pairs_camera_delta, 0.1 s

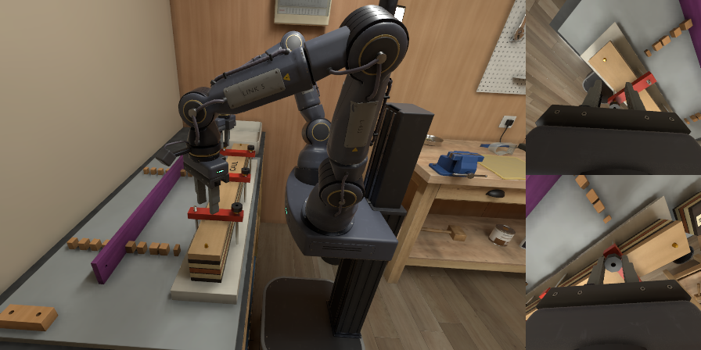R -167 -131 1070, -4 88 47, 54 -38 76, 30. L -129 66 586, -5 88 47, -69 -37 62, 42. Base. Camera 590, 4 -88 -47

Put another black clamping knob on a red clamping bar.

R: position x=+0 y=+0 z=+0 grip=-30 | L: position x=+0 y=+0 z=+0
